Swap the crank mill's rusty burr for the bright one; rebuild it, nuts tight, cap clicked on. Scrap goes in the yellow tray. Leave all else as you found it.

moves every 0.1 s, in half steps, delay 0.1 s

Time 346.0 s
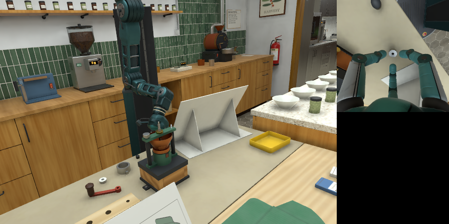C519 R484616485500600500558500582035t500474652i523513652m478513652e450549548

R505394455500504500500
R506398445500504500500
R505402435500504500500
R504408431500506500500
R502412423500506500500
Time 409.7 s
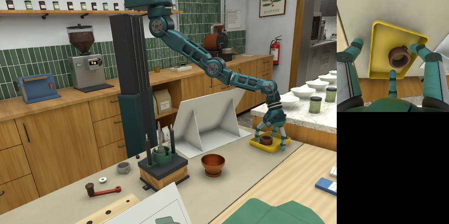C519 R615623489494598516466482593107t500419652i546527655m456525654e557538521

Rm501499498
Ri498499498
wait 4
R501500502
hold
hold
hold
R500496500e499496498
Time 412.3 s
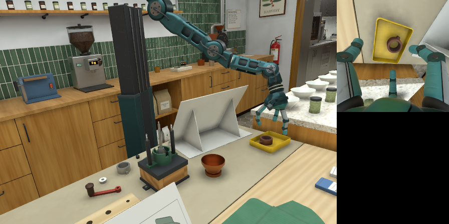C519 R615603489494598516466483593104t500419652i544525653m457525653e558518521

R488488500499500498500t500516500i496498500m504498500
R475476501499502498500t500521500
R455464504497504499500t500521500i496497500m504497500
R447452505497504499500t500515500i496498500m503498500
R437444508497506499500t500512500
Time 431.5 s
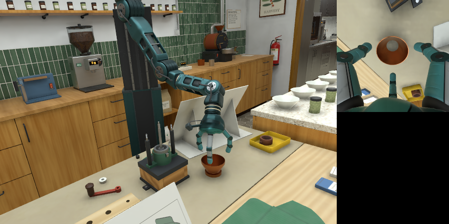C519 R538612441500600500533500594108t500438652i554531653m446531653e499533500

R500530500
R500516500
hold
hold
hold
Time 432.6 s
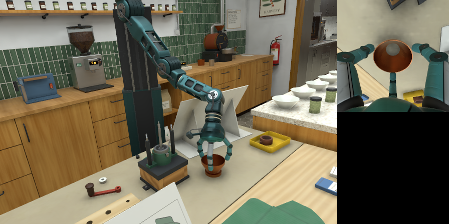C519 R539617441500600500533500594095t500444652i548528653m451528653e501531498

Rt500502500i496498500m504498500
Rt500504500i496498500m504498500
Rt500505500i501500500m504498500
Rt500501500i499499500m501499500
Rt500505499i493496499m507496499
Rt500509499i486492498m513493498
Rt500512499i483491498m516491498
hold
R500492500
R500478500m515492498
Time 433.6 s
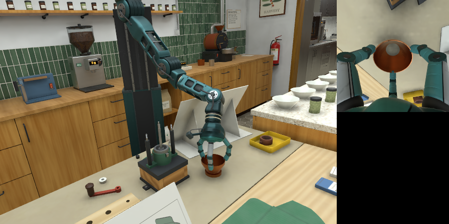C519 R538617441500600500533500594088t500447652i546526652m455526652e501531499

R500456498
R496434498
R490414497
R483402496
R475398492
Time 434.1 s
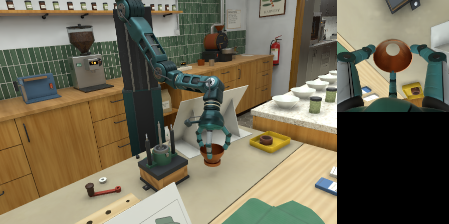C519 R537600440500600500533500594088t500447652i545526652m455526652e495536503

R467398491
R459400490
R451406489
R443410488
R434414486
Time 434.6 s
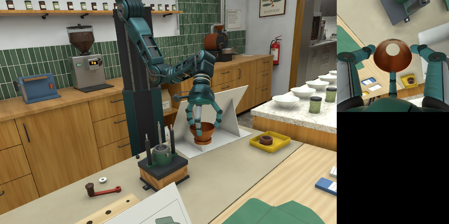C519 R526575438500600500533500594088t500447652i545526652m455526652e490538502

R428420487
R423426490
R417432494
R411438499
R410450501
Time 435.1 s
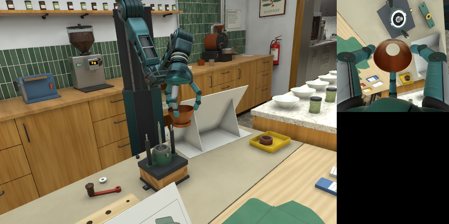C519 R503555436500600500533500594088t500447652i545526652m455526652e484539498

R414462504
R426482507
R448504507
R470530505
R488554501
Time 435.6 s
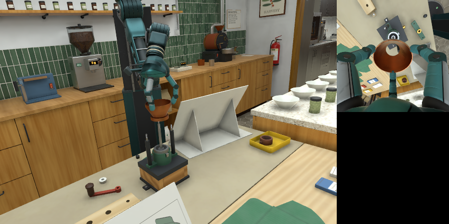C519 R489555437500600500533500594088t500447652i545526652m455526652e476541499

R498574500500502500500
R500590500
R500588502
R500572502
R500550500
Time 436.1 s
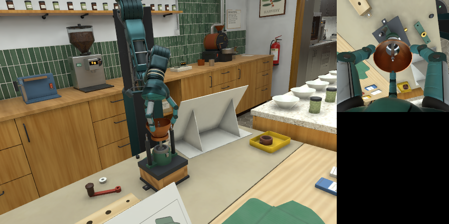C519 R489577437500600500534500594088t500447652i545526652m455526652e472546509

R500534500
R500520500
hold
hold
hold
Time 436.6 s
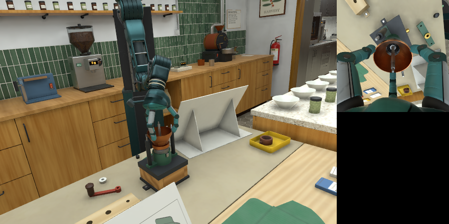C519 R489580437500600500534500594088t500447652i545526652m455526652e471547511

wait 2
R500502502
R500506502i485492498m515493498
R500508502i485492498m515493498
R500508500i485492498m515493498
R500508500i485492498m515493498
R500508500i485492498m515493498
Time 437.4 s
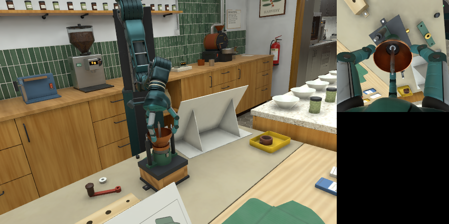C519 R489583437500600500534500594088t500447652i546526652m455526652e471547511

R500508502i485492498m515493498
R500508502i485492498m515493498
Ri485492498m515493498
Ri485492498m515493498
Ri485492498m515493498
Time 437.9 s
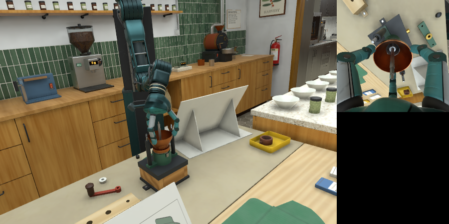C519 R489585437500600500534500594088t500447652i546526652m455526652e471547512

Ri485492498m516493498
R500500500t500508500i488494499m512495499
Rt500503500i496498500m504498500
R500500500t500499500i501500500m499500500
Rt500499500i501501500m499501500
R500498500t500498500i501501500m499501500
Rt500498500i502501500m498501500
R500494500t500495500i505503500m495503500
R500486500t500493500i507504500m493504500
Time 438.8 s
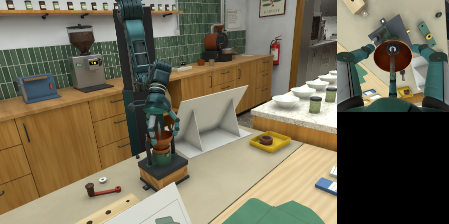C519 R489584437500600500534500594096t500443652i549528653m452528653e471547512

R500472500i505503500
R500452500
R500434500
R500428500
R498436502
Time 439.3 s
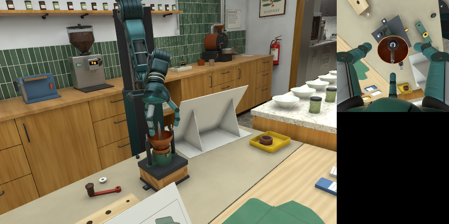C519 R489570437500600500534500594107t500438652i554531653m446531653e473545508

R494458517
R485486536502504500500
R478518558502508500500
R473542575500510500500
R470562583500512500500
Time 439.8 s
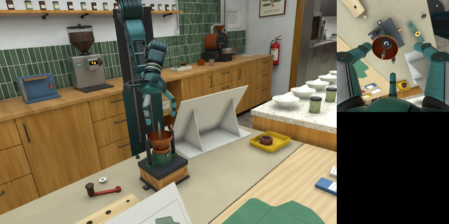C519 R485570448500600500538500592107t500438652i554531653m446531653e470548515

R470574583500514500500
R472584581500516500500
R475590575500516502500
R478594566500516502500
R482598558502516500500
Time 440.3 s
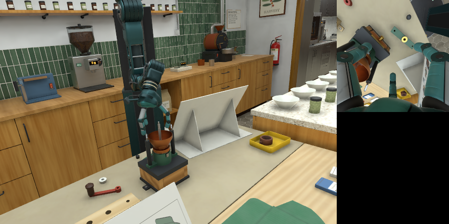C519 R478594469500600500552500586107t500438652i554531653m446531653e459551540

R487600548502514500500
R489592533500510500500
R494572519500508500500
R499548508
R500526502
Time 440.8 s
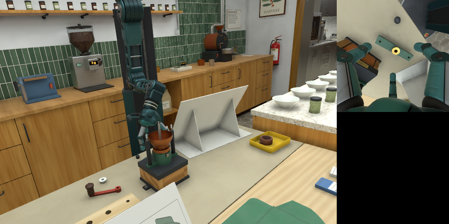C519 R476613476500600501558500581107t500438652i554531653m446531653e455550548

hold
hold
hold
Rt500490501i482489500m519489500
Ri479488500m521488500
Rt500490501i480489500m520489500
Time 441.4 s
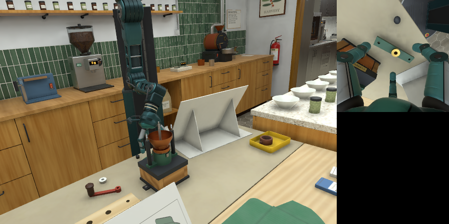C519 R476613476500600500558500581089t500429653i538522653m462522653e454550548

Rt500490499i489494499m511494499
hold
Rt500494499
hold
hold
hold
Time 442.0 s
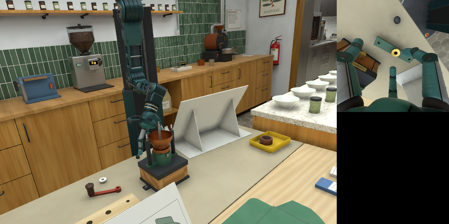C519 R476613476500600500558500581084t500419652i531518652m470518652e454550548

R500516500
R500534500498502500500
R500548500
R500550498500502500500
R502542498
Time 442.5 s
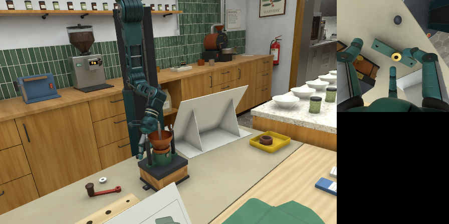C519 R476623476500600500559500581084t500419652i531518652m470518652e455550547

R502530500500502500500
R500514500
hold
R500500500
hold
Ri491495500m510495500
